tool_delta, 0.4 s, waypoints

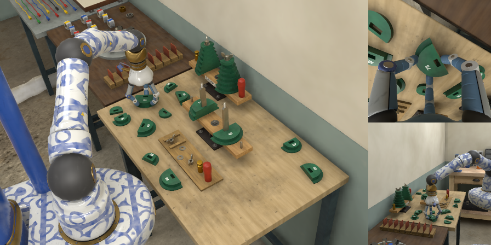R -243 1019 1281, 0 100 0, 89 0 46, 50, tips 0 -33 146, 30 17 146, -27 15 146. Base. Camera 1040, -7 67 74, 100 10 0

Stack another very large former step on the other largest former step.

R462516438500500493484t500519493i475486489m523488489 B500500500
